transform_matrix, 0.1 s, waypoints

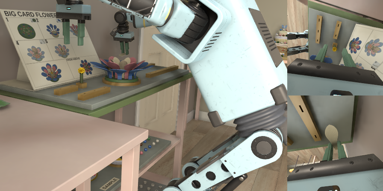R 679 -424 879, 1 -26 -96, 100 7 0, 16. L 457 287 990, 0 0 -100, 100 1 0, 48. Base. Camera -244 1119 1085, 44 -86 -25, -88 -47 5
right matrix: -0.066 0.998 0.015 0.679 0.962 0.068 -0.264 -0.424 -0.264 -0.003 -0.965 0.879; gripper: 0.016
left matrix: -0.014 1.000 0.000 0.457 1.000 0.014 -0.004 0.287 -0.004 0.000 -1.000 0.990; gripper: 0.048
base: 0.000 0.000 0.000

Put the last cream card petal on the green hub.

right matrix: -0.065 0.998 0.018 0.661 0.963 0.067 -0.261 -0.403 -0.261 0.001 -0.965 0.897; gripper: 0.013
left matrix: 0.084 0.996 0.014 0.454 0.996 -0.083 -0.043 0.278 -0.042 0.017 -0.999 0.993
base: 0.001 0.000 0.000
